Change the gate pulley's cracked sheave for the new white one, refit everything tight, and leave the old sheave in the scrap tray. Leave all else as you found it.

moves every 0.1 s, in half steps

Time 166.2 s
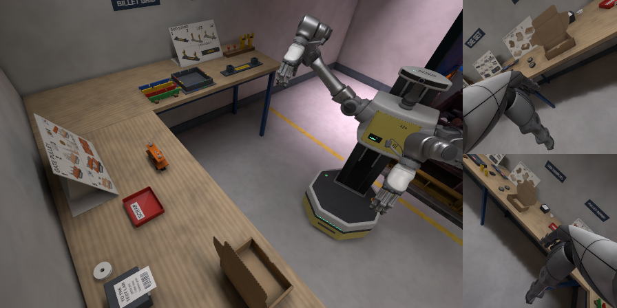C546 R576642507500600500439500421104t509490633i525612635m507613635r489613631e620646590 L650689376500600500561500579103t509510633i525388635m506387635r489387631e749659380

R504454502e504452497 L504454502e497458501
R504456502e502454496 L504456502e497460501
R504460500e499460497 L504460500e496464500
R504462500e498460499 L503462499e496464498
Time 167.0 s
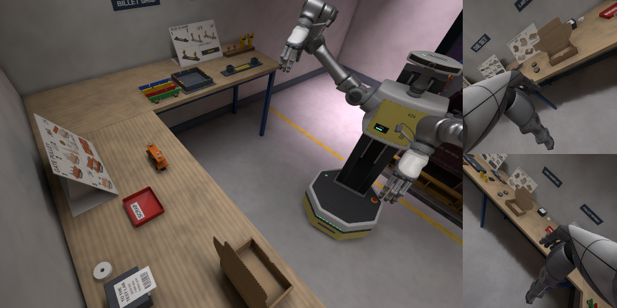C546 R576624507500600500439500421104t509490633i525612635m507613635r489613631e620628590 L650671376500600500561500579103t509510633i525388635m506387635r489387631e749640380

R504456500e501454498 L504458500e497462501
R504458502e501456498 L503458499e496462500
R504456502e501456498 L503456499e496462500
R504456500e502454496 L504456502e497460501
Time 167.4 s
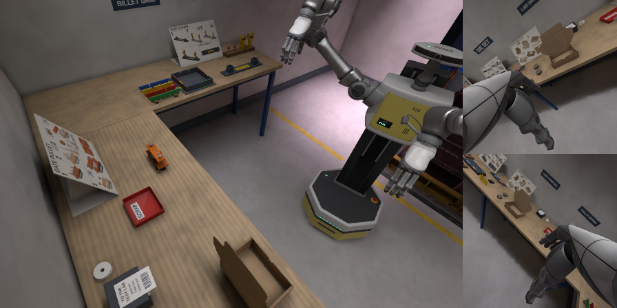C546 R576615507500600500439500421104t509490633i525612635m507613635r489613631e620619590 L650662376500600500561500579103t509510633i525388635m506387635r489387631e749631380

R504458500e501456498 L504460502e497462501
R504460502e501458498 L504460502e496464500
R504458502e501458498 L504458502e496464500
R504460500e501458498 L504458500e497462501
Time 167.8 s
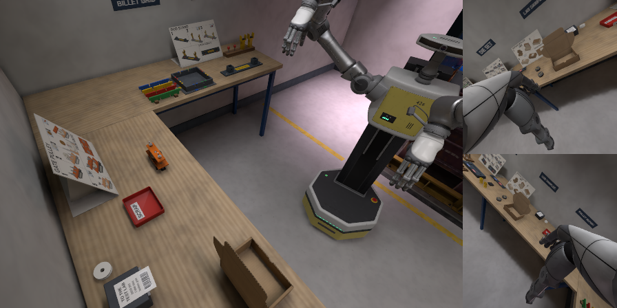C546 R576606507500600500439500421104t509490633i525612635m507613635r489613631e620610590 L650653376500600500561500579103t509510633i525388635m506387635r489387631e749622380

R504458500e503456499 L504458500e497462501
R504458502e503456499 L504458500e496462500
R505458503e501456498 L502458501e496462500
R504456500e501456498 L502458501e496462500
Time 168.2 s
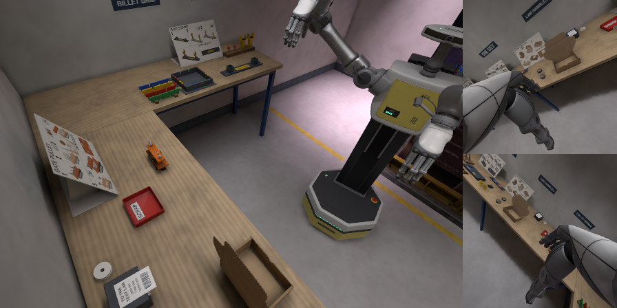C546 R576597507500600500439500421104t509490633i525612635m507613635r489613631e620601590 L650644376500600500561500579103t509510633i525388635m506387635r489387631e749613380

R504456500e501456498 L504458502e497462501
R504462502e498460499 L504462500e498464499
R504470502e495468502 L504470500e499466497
R504478500e496476500 L504478502e498476499
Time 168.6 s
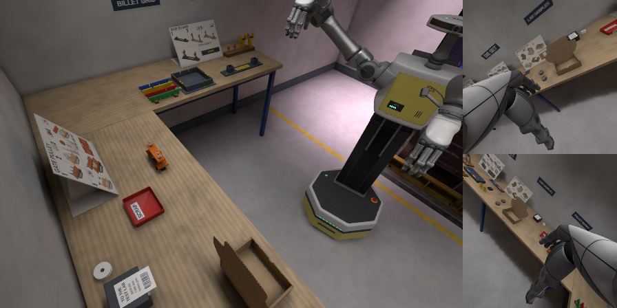C546 R576589507500600500439500421104t509490633i525612635m507613635r489613631e619594590 L650636376500600500561500579103t509510633i525388635m506387635r489387631e749605380

R506484501e501484498 L504486502e496488500
hold
hold
L504496500
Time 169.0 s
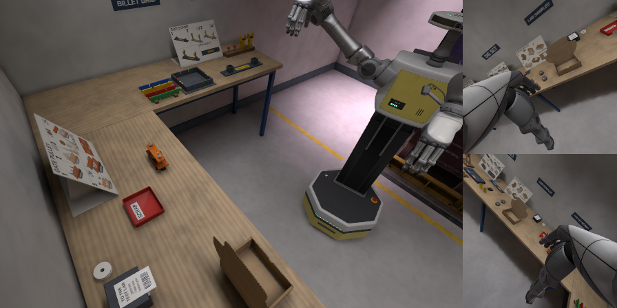C546 R576588507500600500439500421104t509490633i525612635m507613635r489613631e619592590 L650635376500600500561500579103t509510633i525388635m506387635r489387631e749603380

R504498502
R501502507502506501500
R496510513502516501500
R490518520502526501500
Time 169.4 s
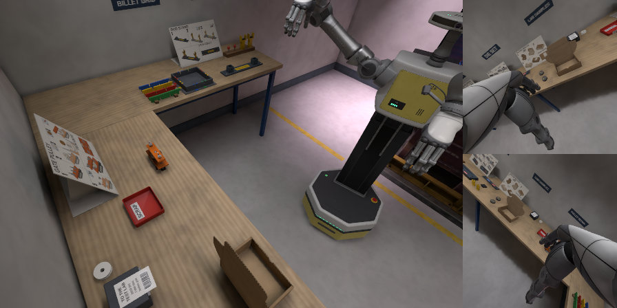C546 R575589509500600501433501426104t509490633i525612635m507613635r489613631e618594590 L650634376500600500561500579103t509510633i525388635m506387635r489387631e749603380

R485524526504534502500
R482530527503542504500
R478544518500548504500
R470576494499542502500e461560489
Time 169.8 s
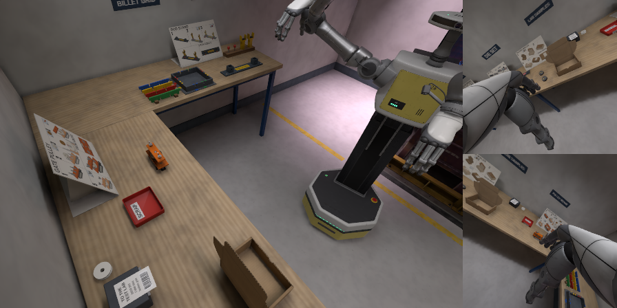C546 R569599513498600501412499452104t509490633i525612635m506613635r489613631e613603591 L650634377500600500561500579103t509510633i525388635m506387635r489387631e749603380

R467618459500520496500e445582470
R476656419504494487500e440598454
R493682394509474482500e443608445
R518682375505464485500e446612428
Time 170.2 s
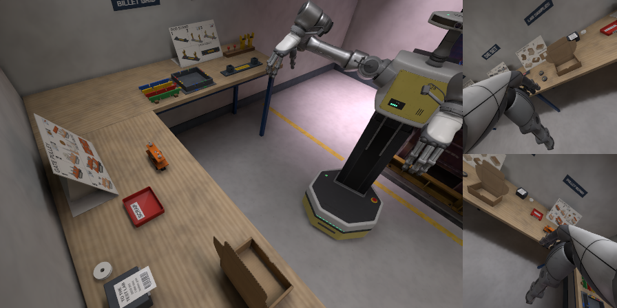C546 R565634494509599505417510446104t509490633i525612635m506613635r489613631e600624582 L649635376500600500561500579103t509510633i525388635m506387635r489387631e749603380

R543672360502460487500e452618413
R566654350499456493500
R590636344496452498500
R610622343493450501500
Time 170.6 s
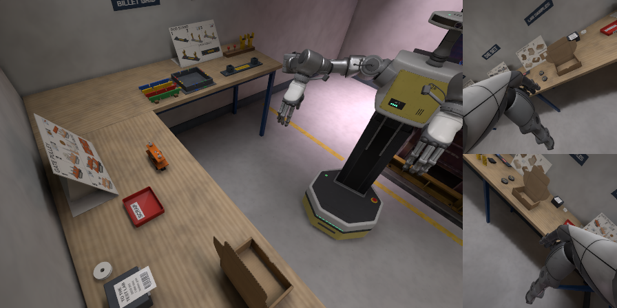C546 R580668461511599510440514421104t509490633i525612635m506613635r489613631e591649561 L650634376500600500561500579103t509510633i525388635m506387635r489387631e749603380

R630604348492450503500e496588379
R648586361492450503500e505574382
R657568378489450504500e515564385
R657552397487452504500e522554394
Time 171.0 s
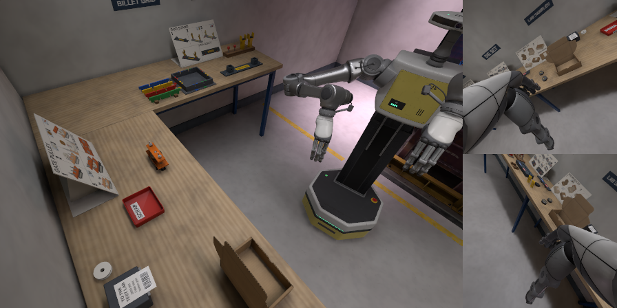C546 R611686431505600508473509404104t509490633i525612635m506613635r489613631e592665535 L650634376500600500561500579103t509510633i525388635m506387635r489387631e749603380

R649540416488456505500e525544405
R635528436489462504500e526534417
R615518454490468502500e523526436
R587514470492476503500e520520452
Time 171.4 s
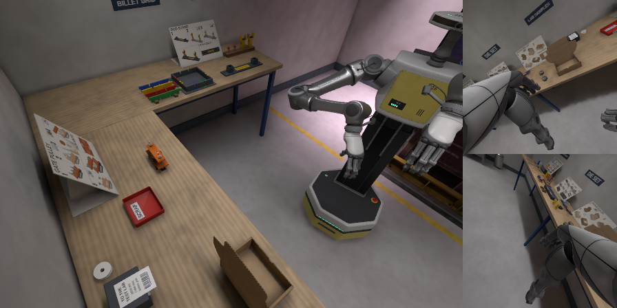C546 R637693418501600502500502400104t509490633i525612635m506613635r489613631e597672517 L650635376500600500561500579103t509510633i525388635m506387635r489387631e749603380

R558506482495484502500e513512469
R530502495496492500500
R509498500
R502498501
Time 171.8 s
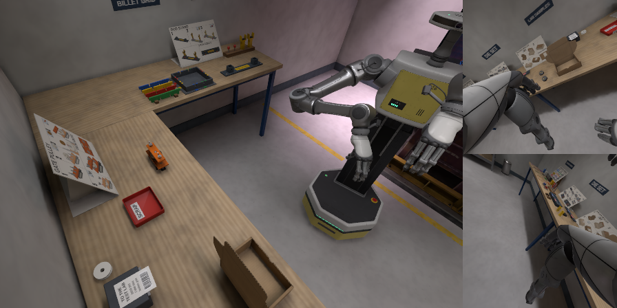C546 R643693416500600500505500400104t509490633i525612635m506613635r489613631e598674512 L650634376500600500561500579103t509510633i525388635m506387635r489387631e749603380

hold
L502498501
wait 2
R503496504
hold
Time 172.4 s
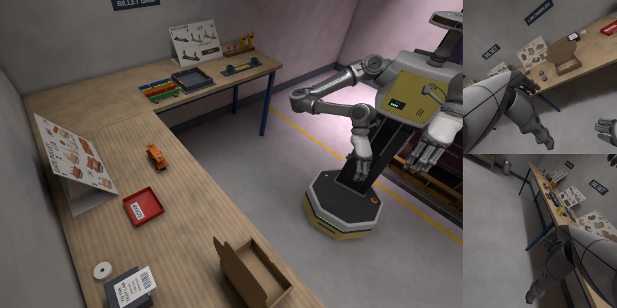C546 R643693416500600500505500400104t509490633i525612635m506613635r489613631e598674513 L650634376500600500561500579103t509510633i525388635m506387635r489387631e749603380

hold
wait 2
B503499498
B507497496
B510495495
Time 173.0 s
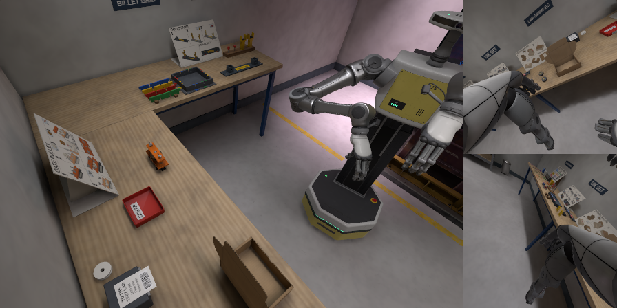C546 R641693416500600500504500400104t509490633i525612635m506613635r489613631e597674513 L648634376500600500561500579103t509510633i525388635m506387635r489387631e747603379

B513493493
B517492491
B521490490
B524488488
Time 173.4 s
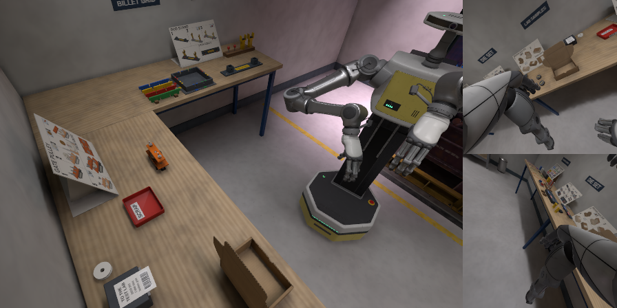C546 R631693415500600500502500400104t509490633i525612635m506613635r489613631e590674513 L637634375500600500563500577103t509510633i525388635m506387635r489387631e736603375

B526487486
B529486484
B533484483
B536483482
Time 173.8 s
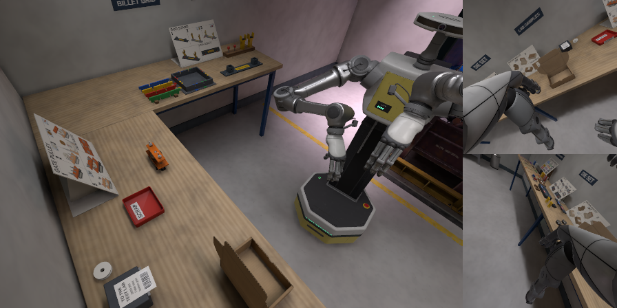C546 R613693414500600500497500400104t509490633i525612635m506613635r489613631e576674514 L617634374500600500567500574103t509510633i525388635m506387635r489387631e716603370

B538481480
B540480478
B543479477
B544478477
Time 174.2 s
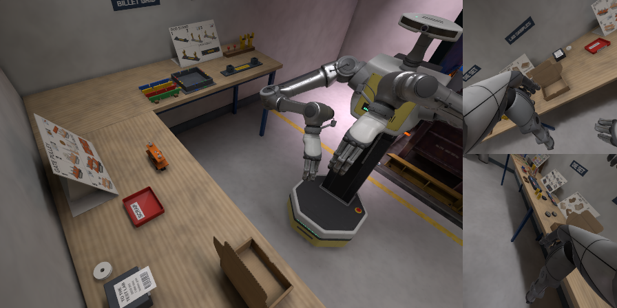C546 R589693414500600500490500400104t509490633i525612635m506613635r489613631e559674516 L590634374500600500572500570103t509510633i525388635m506387635r489387631e689603363

B546477476
B548476475
B550475474
B551474473
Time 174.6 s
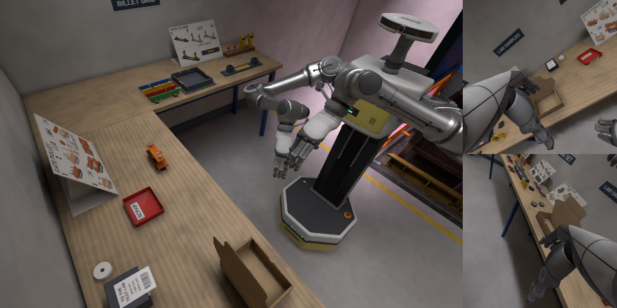C546 R560693417500600500483500401104t509490633i525612635m506613635r489613631e537674521 L558634376500600500577500564103t509510633i525388635m506387635r489387631e655603358

B551474472
B552474472
B552474472
B553473472
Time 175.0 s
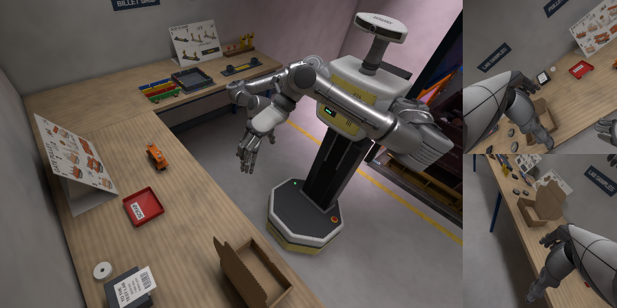C546 R528693422500600500474500403104t509490633i525612635m506613635r489613631e515674528 L523634382500600500582500557103t509510633i525388635m506387635r489387631e618603355

B553473472
B553474472
B552474473
B551474473
